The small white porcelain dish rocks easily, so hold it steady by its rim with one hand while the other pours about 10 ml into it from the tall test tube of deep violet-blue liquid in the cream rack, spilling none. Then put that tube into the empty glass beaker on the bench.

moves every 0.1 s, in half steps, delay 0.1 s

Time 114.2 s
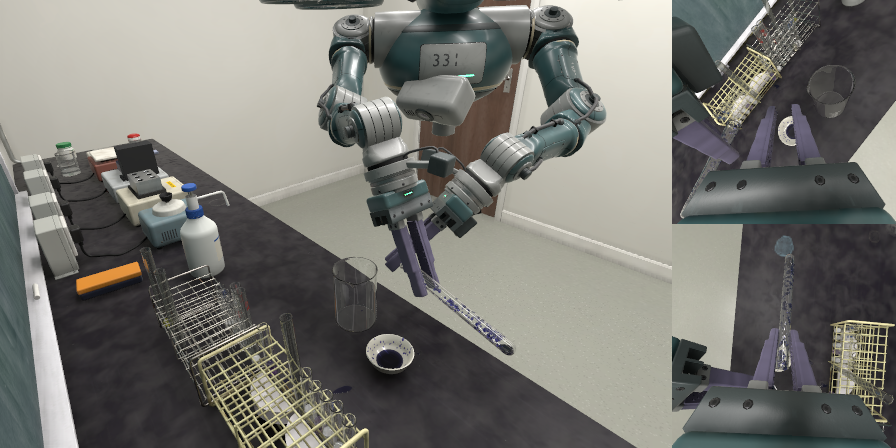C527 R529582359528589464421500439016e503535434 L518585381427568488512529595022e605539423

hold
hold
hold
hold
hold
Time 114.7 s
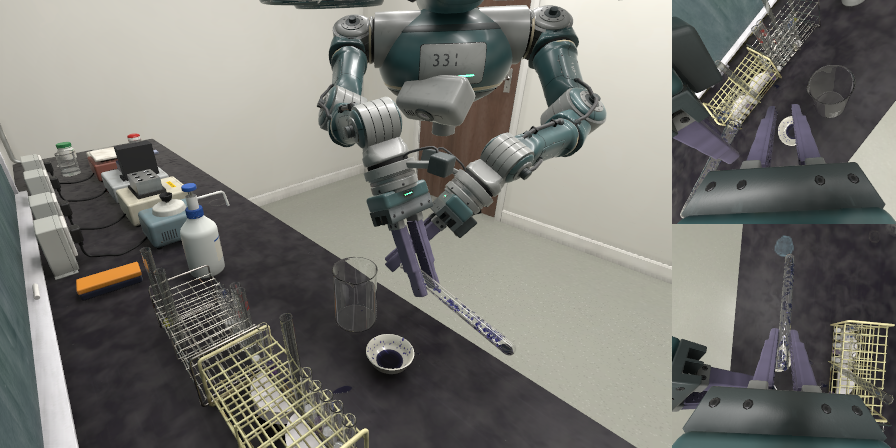C527 R529582359528589464421500439016e503535434 L518585381427568488512529595022e605539423

hold
hold
hold
hold
hold
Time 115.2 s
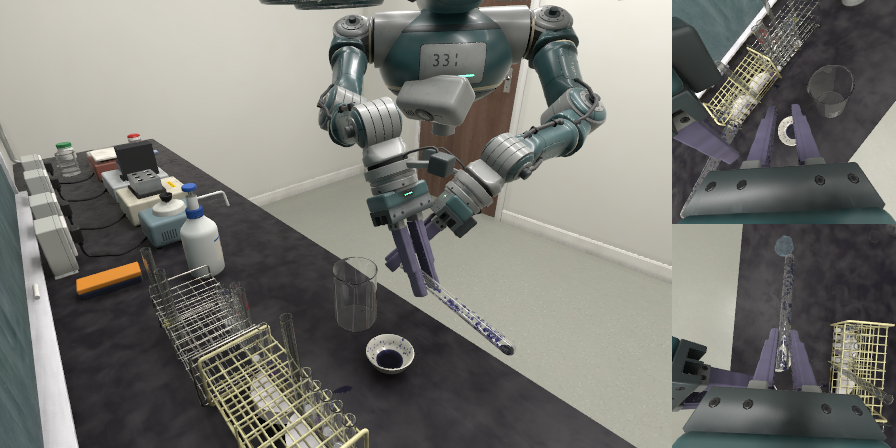C527 R529582359528589464421500439016e503535434 L518585381427568488512529595022e605539423

hold
hold
hold
hold
R492498502497496505500 L513490507
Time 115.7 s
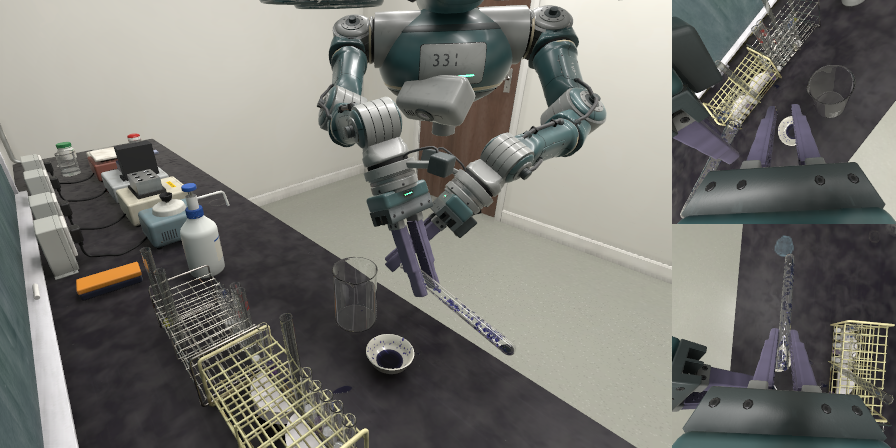C527 R529582359528589464421500439016e503535434 L518585381427568488512529595022e605539423

R484496503495490510500 L528478515
R472494504492484515500 L545466524
R462490505489478520500 L551458528
R456488507486474523500 L543464524
R456488505487474525500 L530476516
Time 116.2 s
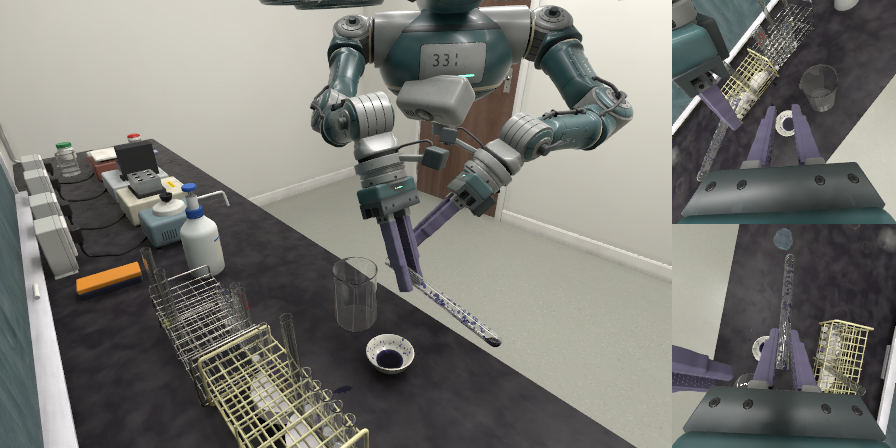C527 R521580360521590461432484428016e498537436 L528577386427568488512530595022e619539423

R454490506487474525500 L515488508
R454488506487474525500
R456488507486474523500 L499500503
R456488507487474525500
R456488505485474526500
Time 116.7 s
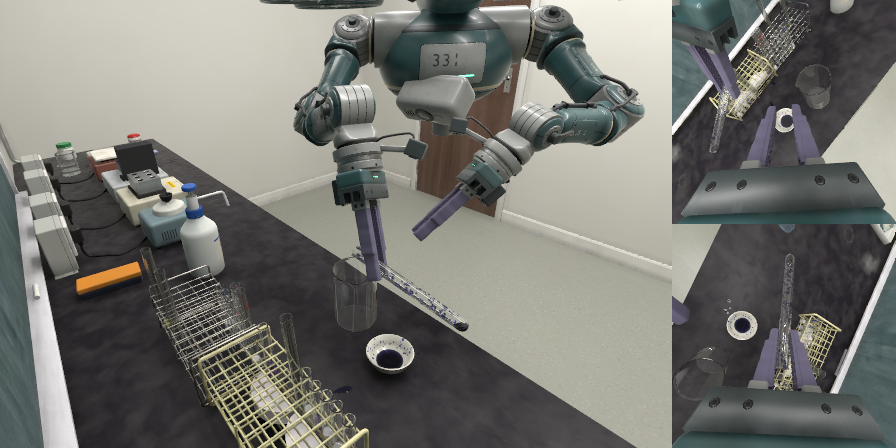C527 R510577361511588453456462419016e490539441 L530575387427568488512529595022e621538424

R455486503484474524500
R456486505486474523500
R458486507487474525500
R463488507487474525500
R465490509487474525500
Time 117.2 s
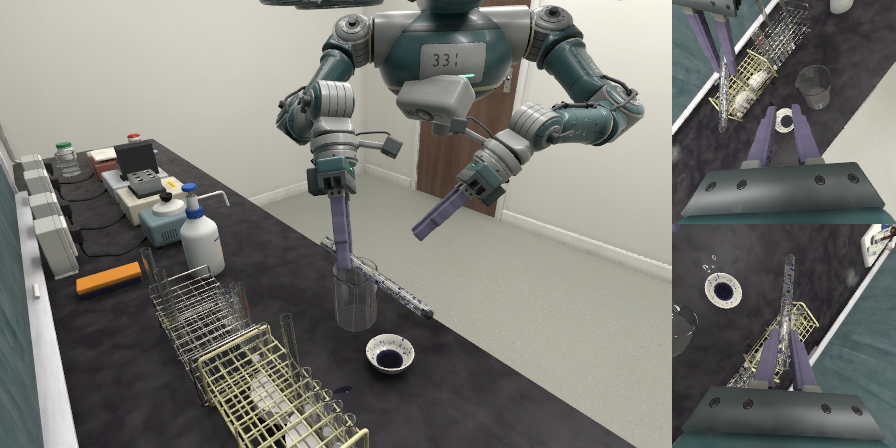C527 R499573363504583444486445418016e481540447 L530575387427568488512529595022e621538424

R468488510487474525500
R471488513487474525500
R473490515486474523500e461494535
R478490515486474523500
R479490515486474523500
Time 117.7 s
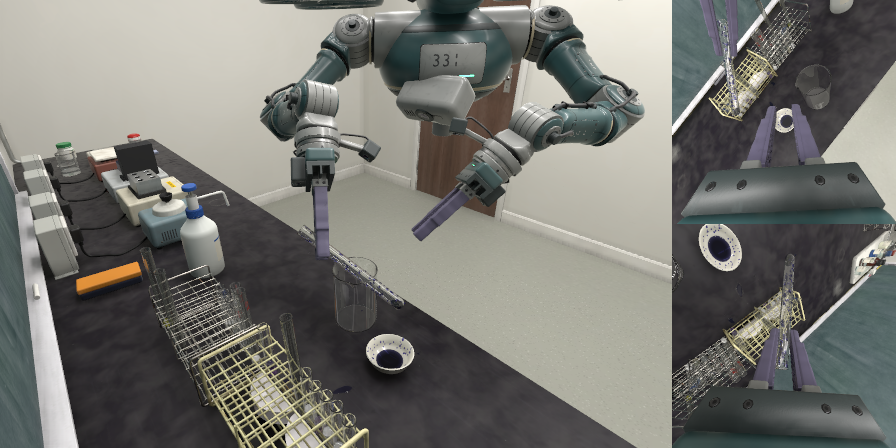C527 R492570366501576435517435426016e472539455 L530576387427568488512529595022e621538423

R482490516485472526500
R485492519487474525500
R488492521487474525500
R492492521486474523500
R494492523486474523500
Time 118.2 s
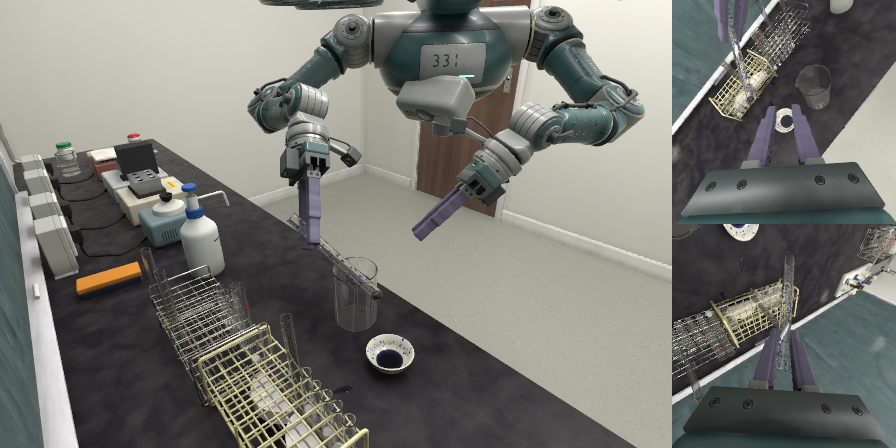C527 R488568371502567426548434442016e464537465 L530575387427568488512529595022e621538423

R498492526486474523500
R500494527487474525500
R504496528487474525500
R507496529485474526500
R509494531484474524500
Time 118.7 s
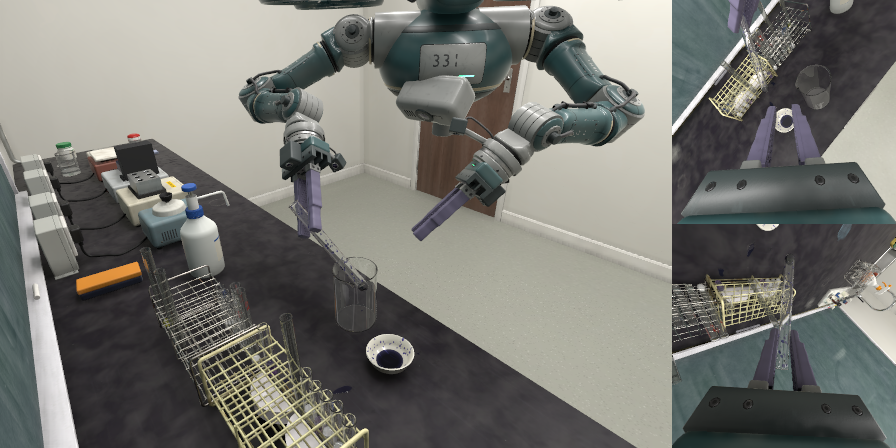C527 R489566378506558419572441463016e458533475 L530575387427568488512529595022e621538423

R512494532487472525500
R514496533487474525500
R518498536487474525500
R520498538486474523500
R522498537487472525500
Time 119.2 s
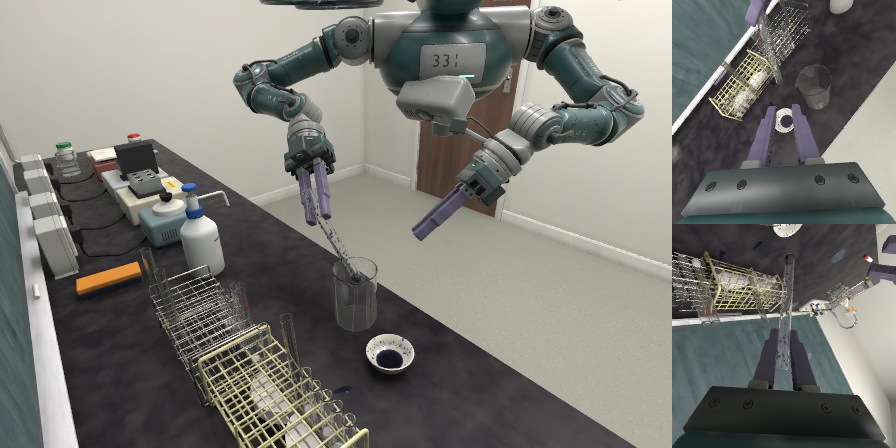C527 R493565387514550414589456489016e455526484 L530575387427568488512529595022e621538423

R522498537487474525500
R522498537484474524500
R522498537484474524500
R523498539487472525500
R522498537487474525500
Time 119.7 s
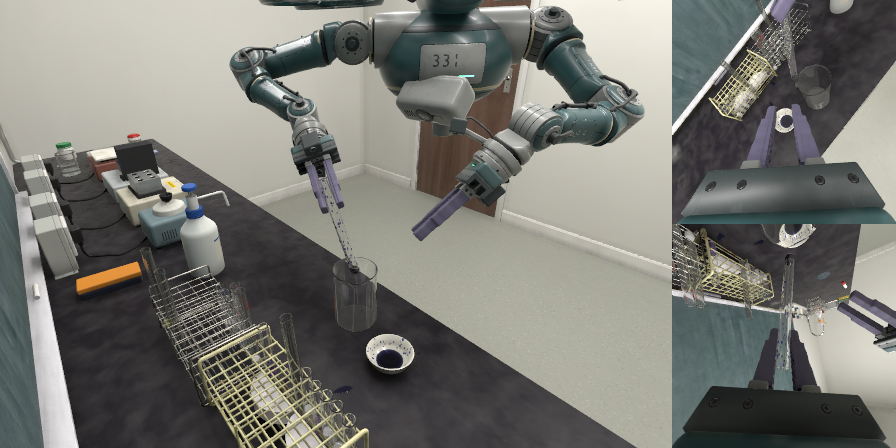C527 R498565397524543413596477515016e453518489 L530576387427568488512529595022e621538423

R522498537487474525500
R521498535486474523500
R518496532488476521500
R514498525490482516500
R509498516493490511500
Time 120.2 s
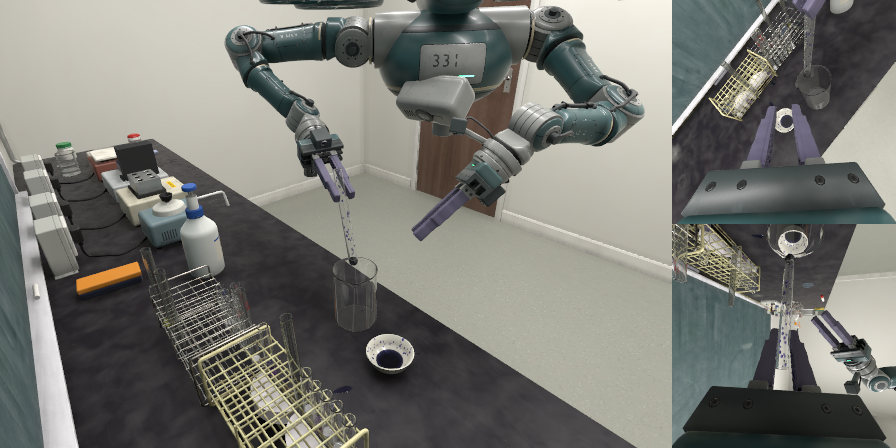C527 R503564405534539415593498536016e452508489 L530575387427568488512529595022e621538423

R504500507497494505500
hold
R500500500
hold
hold
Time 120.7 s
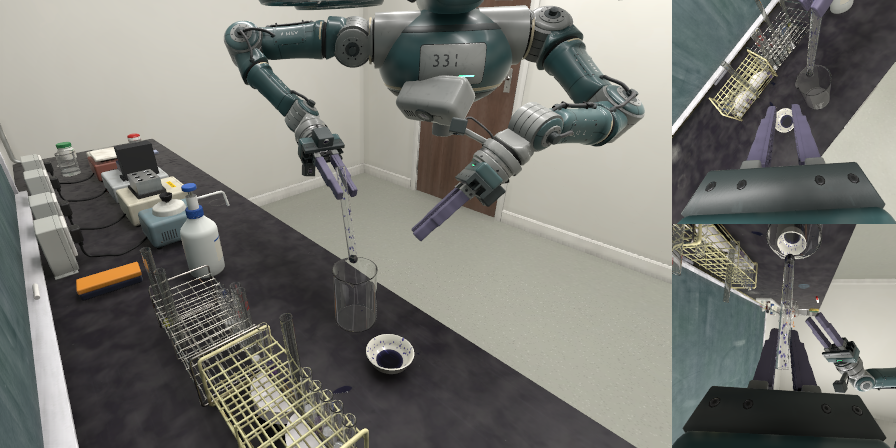C527 R504564406536539415592500539016e452507489 L530576387427568488512529595022e621538423

hold
hold
hold
hold
hold
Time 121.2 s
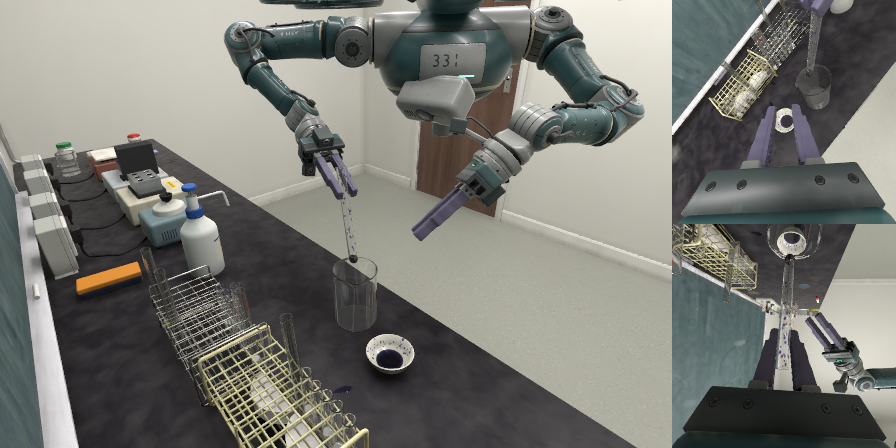C527 R504564406536539415592500539016e452507489 L530575387427568488512529595022e621538423

hold
R499514498
R499532498
R500558500
R500578500
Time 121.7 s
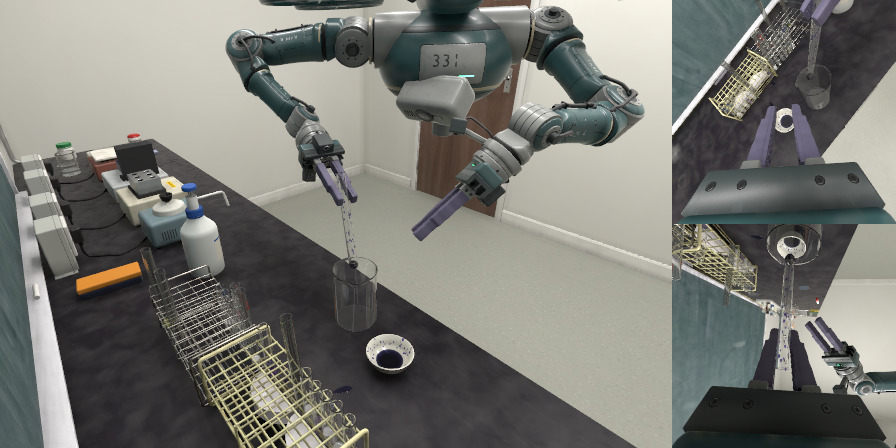C527 R504570406536539415592500539016e452515491 L530575387427568488512529595022e621538423

R501590497
R502590499500500500500e534592523
R500580500e536576520
R499566503e533558517
R497550503e527542513
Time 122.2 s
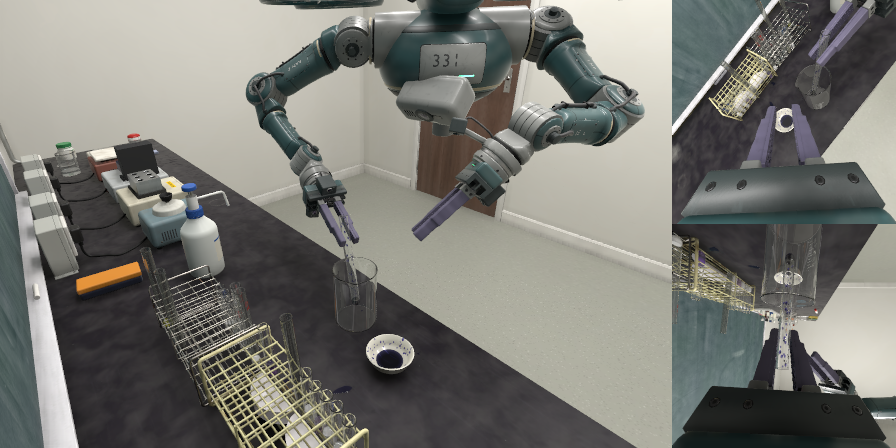C527 R504591405536538415592500539016e461537497 L530575387427568488512529595022e621538423

R497540503
R499526503
R500514500
R500506500
hold
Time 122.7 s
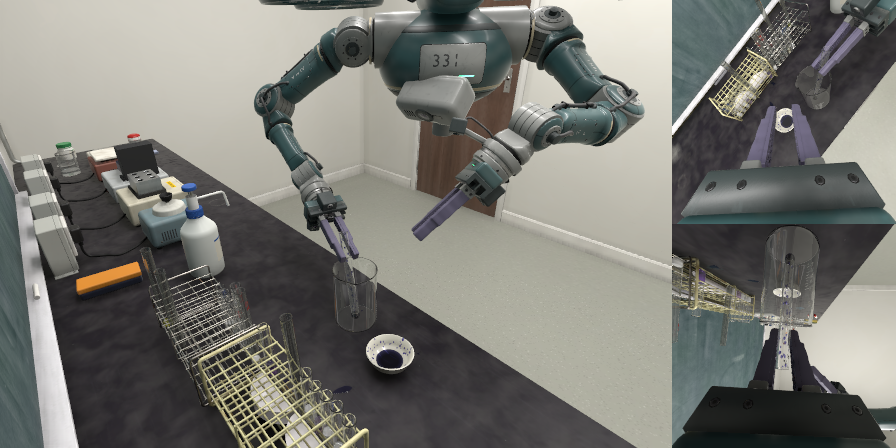C527 R504597406535538415592500538016e463541497 L530575387427568488512529595022e621538423

hold
hold
hold
R500500500500500500511
hold
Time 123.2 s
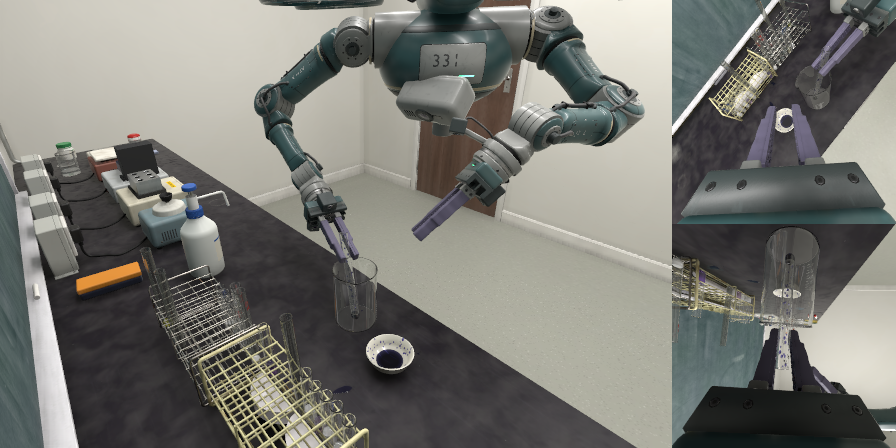C527 R504597406535538415592500538016e463541497 L530576387427568488512529595022e621538423

hold
hold
hold
hold
hold
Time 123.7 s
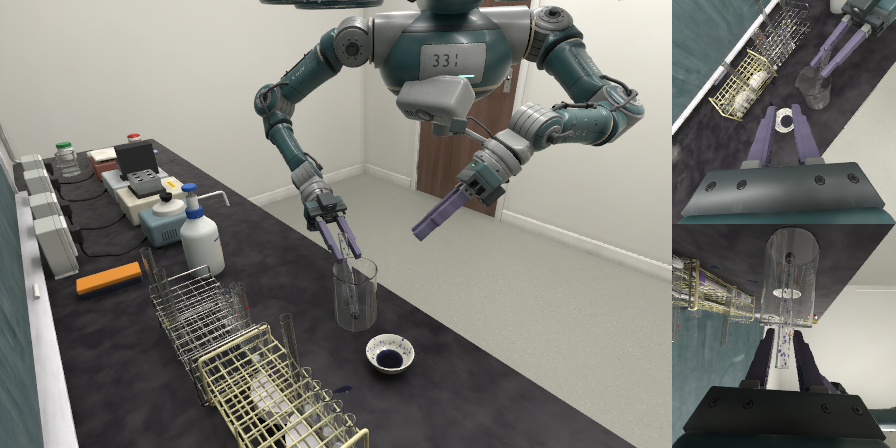C527 R504597406535538415592500538027e463541497 L530576387427568488512529595022e621538423

R497496505
R494490514
R488480529
R483470541500500500507
R478460551
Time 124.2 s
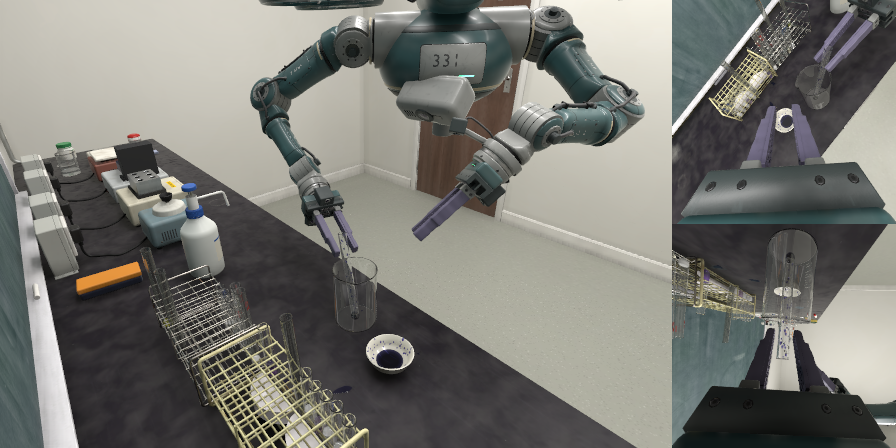C527 R502594411535539415592500538027e459534499 L530575387427568488512529595022e621538423

R475452556500500500512
R477452555
R480454552
R484462543
R488474529
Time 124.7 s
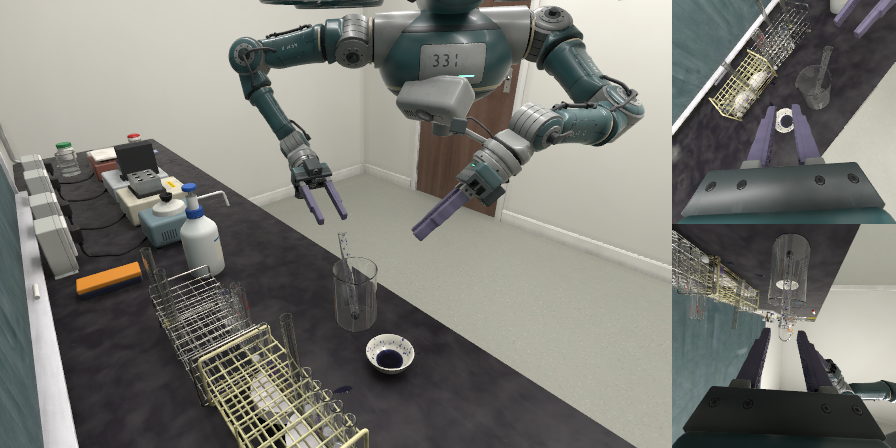C527 R496582424535539415592500538039e452511490 L530575387427567488512529595022e621538423

R494486514498500501500
hold
hold
hold
hold
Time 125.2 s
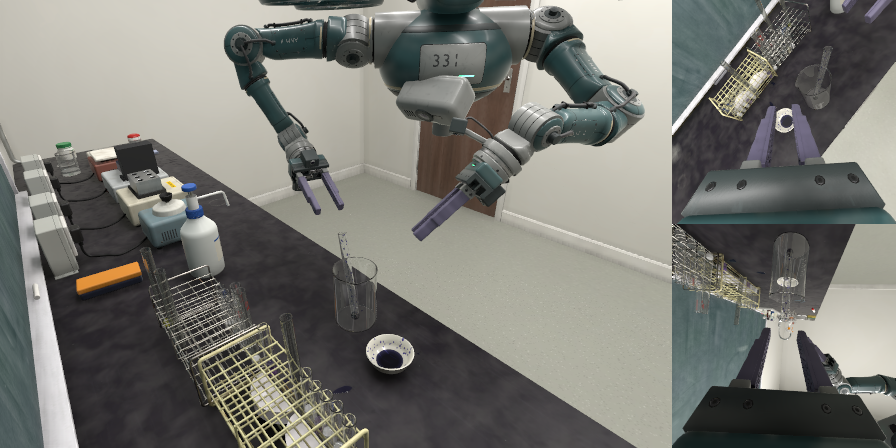C527 R496581426535539415592500538039e452508488 L530576387427568488512529595022e621538423

R498500501
hold
hold
hold
hold
